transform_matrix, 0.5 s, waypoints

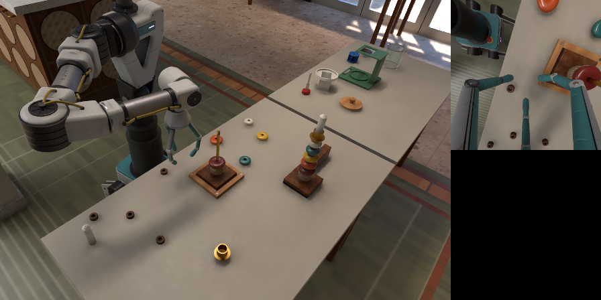R 368 -170 78, 0 0 -100, 94 -33 0, 64, tips 0 -39 200, 33 19 199, -33 19 199. Base. Camera 912 -789 864, -37 63 -68, 84 54 5
matrix: 0.334 0.943 0.005 0.368 0.943 -0.334 0.004 -0.170 0.005 0.003 -1.000 0.078; gripper: 0.064; thumb: 0.000 -0.039 0.200; index: 0.033 0.019 0.199; middle: -0.033 0.019 0.199
base: 0.000 0.000 0.000

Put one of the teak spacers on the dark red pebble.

matrix: 0.350 0.937 0.000 0.325 0.937 -0.350 -0.003 -0.219 -0.002 0.001 -1.000 0.030; gripper: 0.065; middle: -0.034 0.019 0.199
